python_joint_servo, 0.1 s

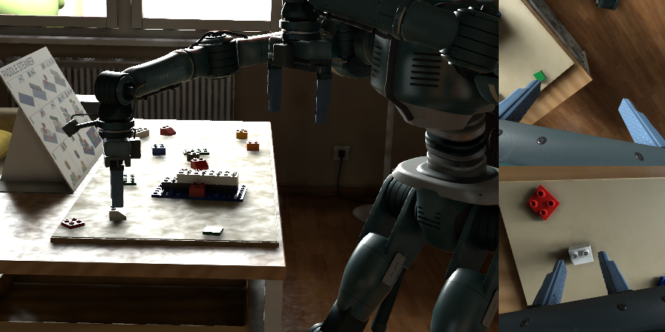R joints 82 22 -88 42 -94 84 46, 630 -243 55, 0 0 -100, -44 -90 0, 45. L joints 101 22 -81 93 -79 102 -107, 444 57 255, 0 0 -100, 0 100 0, 110. Torso joints 380. Base. Camera 1360 1111 520, -59 -77 -25, -79 61 2
right.servo_j([1.436, 0.380, -1.542, 0.726, -1.642, 1.463, 0.798])
right.gripper.move(0.045)
left.servo_j([1.762, 0.393, -1.414, 1.624, -1.378, 1.788, -1.876])
left.gripper.move(0.110)
torso.move(0.380)
base.move(0.000, 0.000, 0.000)

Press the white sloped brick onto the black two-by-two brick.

right.servo_j([1.409, 0.371, -1.547, 0.710, -1.648, 1.433, 0.793])
